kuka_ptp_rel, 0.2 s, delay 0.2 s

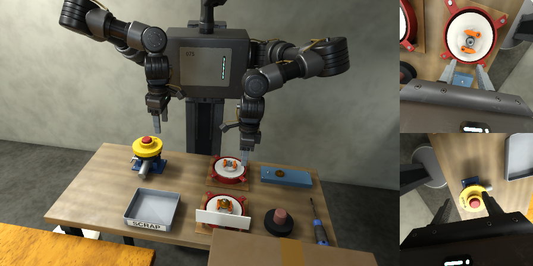R joints 125 23 -108 125 -68 24 -69, 420 -149 1051, 0 0 -100, 99 -16 0, 70. L joints 109 22 -112 116 -69 10 87, 462 152 945, 0 -1 -100, -99 10 0, 46. Torso joints 712. Base. Camera 1214 10 1552, -83 -2 -56, -4 100 2

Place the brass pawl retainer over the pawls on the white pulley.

R: PTP_REL {A1 0.03, A2 -0.05, A3 0.04, A4 0.03, A5 0.00, A6 0.03, A7 0.09}
L: PTP_REL {A1 -0.41, A2 6.07, A3 -1.73, A4 0.09, A5 -0.67, A6 -1.53, A7 -4.19}
L: GRIP(36.1)
